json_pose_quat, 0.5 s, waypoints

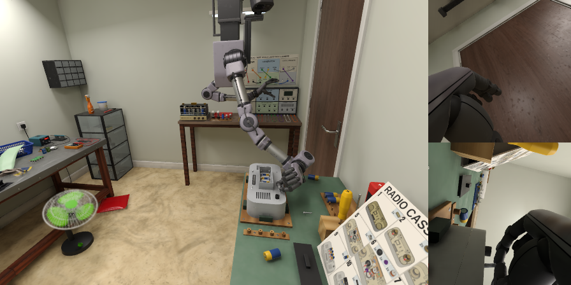R 246 -671 105, -86 -39 -33, 30 -90 30, 0, tips 15 39 108, 21 51 109, 5 44 65, -12 43 57, -28 40 52. L 311 270 381, 98 -14 -16, -17 -4 -98, 96, tips 15 12 123, 26 -105 124, 5 -106 125, -16 -106 122, -40 -102 103. Base. Camera 132 -1438 590, -17 92 -35, 99 16 -4
{"right": {"position": [0.246, -0.671, 0.105], "rotation": [0.214, 0.815, 0.042, -0.536], "gripper": 0.000, "thumb": [0.015, 0.039, 0.108], "index": [0.021, 0.051, 0.109], "middle": [0.005, 0.044, 0.065], "ring": [-0.012, 0.043, 0.057], "little": [-0.028, 0.040, 0.052]}, "left": {"position": [0.311, 0.270, 0.381], "rotation": [0.407, -0.519, 0.559, -0.503], "gripper": 0.096, "thumb": [0.015, 0.012, 0.123], "index": [0.026, -0.105, 0.124], "middle": [0.005, -0.106, 0.125], "ring": [-0.016, -0.106, 0.122], "little": [-0.040, -0.102, 0.103]}, "base": [0.000, 0.000, 0.000]}

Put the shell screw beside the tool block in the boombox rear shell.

{"right": {"position": [0.247, -0.669, 0.102], "rotation": [0.214, 0.816, 0.044, -0.535], "thumb": [0.017, 0.042, 0.107], "index": [0.021, 0.048, 0.108], "ring": [-0.011, 0.042, 0.057], "little": [-0.027, 0.039, 0.052]}}
